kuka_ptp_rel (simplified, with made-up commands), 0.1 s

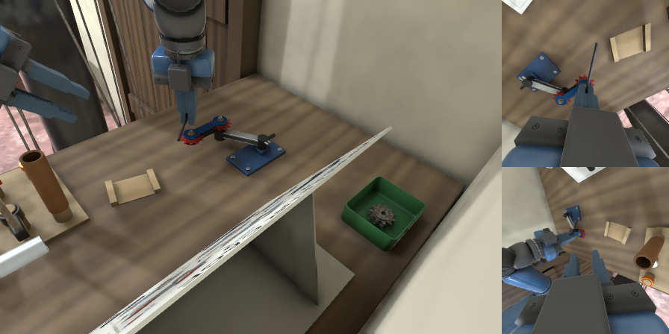R joints 8 -8 121 50 -109 10, 380 -96 1035, 4 72 -69, 5 -69 -72, 26. L joints -23 -5 112 0 -108 -23, 376 90 934, 0 0 -100, -72 -69 0, 3. Torso joints 797. Base. Camera 808 -184 1276, -51 53 -68, 68 73 6

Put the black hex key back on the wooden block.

R: PTP_REL {A1 -0.05, A2 0.04, A3 -0.03, A4 -0.02, A5 0.02, A6 0.04}
L: PTP_REL {A1 1.67, A2 -0.07, A3 0.73, A4 5.12, A5 0.75, A6 5.57}
L: GRIP(0.1)
